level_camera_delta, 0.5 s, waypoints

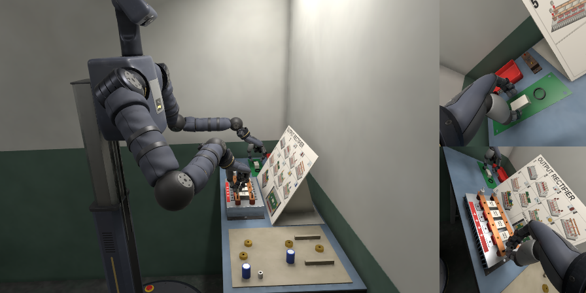R 46 509 1005, 2 100 2, 76 -3 65, 4, tips 15 36 124, 24 54 126, 6 56 125, -10 42 56, -22 42 51. L 175 577 1469, 0 100 0, -100 0 -1, 36, tips 15 -21 125, 24 -73 125, 6 -73 125, -10 -40 66, -22 -39 60. Base. Camera 1475, -1 32 95, 100 4 0

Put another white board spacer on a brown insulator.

R500527499500500500496t502511497i498494497m499494498r499501500l500500500 L500500500500500500499t500500500i500500500m500500499r500500499l500500500 B500500500
